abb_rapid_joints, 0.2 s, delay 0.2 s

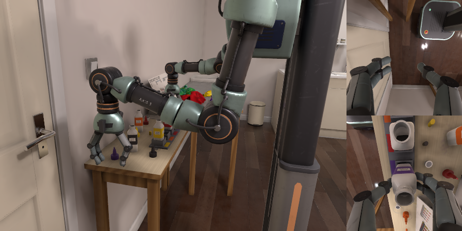R joints 14 41 64 40 -85 -18, 454 -561 129, 0 0 -100, 100 1 0, 40, tips 0 -29 145, 12 28 146, -12 28 146. L joints 4 -2 107 -3 -111 -1, 429 226 173, 0 0 -100, -100 1 0, 56, tips 0 37 145, 12 -36 147, -12 -36 147. Torso joints 893. Base. Camera 85 833 513, 24 -93 -28, -97 -26 2
T_ROB_R: MoveAbsJ [14.4,41.4,64.2,39.8,-84.5,-17.6], vmax, fine, tool0;
T_ROB_R: g_MoveTo 39.5;
T_ROB_R: Set_thumb [0.0,-28.6,144.7];
T_ROB_R: Set_index [11.5,28.1,146.3];
T_ROB_R: Set_middle [-11.5,28.1,146.3];
T_ROB_L: MoveAbsJ [3.8,-2.4,106.9,-2.6,-110.6,-1.3], vmax, fine, tool0;
T_ROB_L: g_MoveTo 55.8;
T_ROB_L: Set_thumb [0.0,37.0,145.1];
T_ROB_L: Set_index [11.5,-35.9,146.6];
T_ROB_L: Set_middle [-11.5,-35.9,146.6];
Set_torso [893.0];
Set_base [0.0,0.0,0.0];

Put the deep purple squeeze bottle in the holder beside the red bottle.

T_ROB_R: MoveAbsJ [16.6,38.2,57.1,36.8,-80.1,-20.7], vmax, fine, tool0;
T_ROB_R: g_MoveTo 25.0;
T_ROB_R: Set_thumb [0.0,1.0,133.0];
T_ROB_R: Set_index [11.5,3.7,138.3];
T_ROB_R: Set_middle [-11.5,3.7,138.3];
T_ROB_L: g_MoveTo 56.3;
T_ROB_L: Set_thumb [0.0,37.6,145.1];
T_ROB_L: Set_index [11.5,-35.8,146.6];
T_ROB_L: Set_middle [-11.5,-35.8,146.6];
